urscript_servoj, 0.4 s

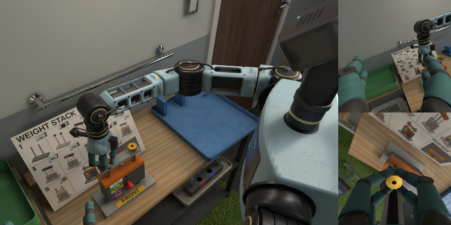R joints 87 -2 -86 56 -95 91 -39, 531 44 217, -1 0 -100, 11 -99 0, 2, tips 19 -9 129, 19 9 130, -19 8 130, -19 -10 130. L joints 4 20 45 129 -89 83 -142, 444 322 416, 77 -63 -7, -62 -72 -32, 112, tips 19 66 131, 19 -66 131, -19 -66 131, -19 66 131. Torso joints 681. Base. Camera 190 451 871, 24 -71 -66, -94 -34 3
servoj([1.5108, -0.0365, -1.5065, 0.9704, -1.6566, 1.5933, -0.6790]) # right
rq_move(251) # right
set_thumb([0.019, -0.009, 0.129]) # right
set_index([0.019, 0.009, 0.130]) # right
set_middle([-0.019, 0.008, 0.130]) # right
set_ring([-0.019, -0.010, 0.130]) # right
servoj([0.0715, 0.3417, 0.7916, 2.2539, -1.5526, 1.4454, -2.4798]) # left
rq_move(0) # left
set_thumb([0.019, 0.066, 0.131]) # left
set_index([0.019, -0.066, 0.131]) # left
set_middle([-0.019, -0.066, 0.131]) # left
set_ring([-0.019, 0.066, 0.131]) # left
set_torso([0.681])
set_base([0.000, 0.000, 0.0000])

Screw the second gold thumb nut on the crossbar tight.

servoj([1.5042, -0.0341, -1.4915, 0.9744, -1.6734, 1.5998, 0.3391]) # right
rq_move(255) # right
set_thumb([0.019, 0.000, 0.125]) # right
set_index([0.019, -0.007, 0.122]) # right
set_middle([-0.019, -0.009, 0.121]) # right
set_ring([-0.019, 0.005, 0.122]) # right
servoj([0.0727, 0.3430, 0.7902, 2.2537, -1.5534, 1.4450, -2.4785]) # left
set_base([0.000, 0.000, 0.0004])
